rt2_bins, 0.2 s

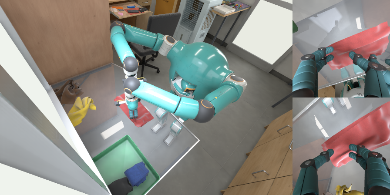R 443 -166 914, -7 0 -100, 55 84 -3, 38, tips 0 -28 146, 12 27 146, -12 27 147. L 519 -74 912, -9 -5 -99, -48 -87 8, 38, tips 0 28 146, 12 -27 147, -12 -27 147. Base. Camera 814 228 1574, -50 -38 -78, -71 69 12

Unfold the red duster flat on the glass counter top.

0 124 137 125 127 122 153 179 128 128 128 128 128 128 128 128 128 127 121 125 132 128 149 177 128 128 128 128 128 128 128 128 128 128 128 128
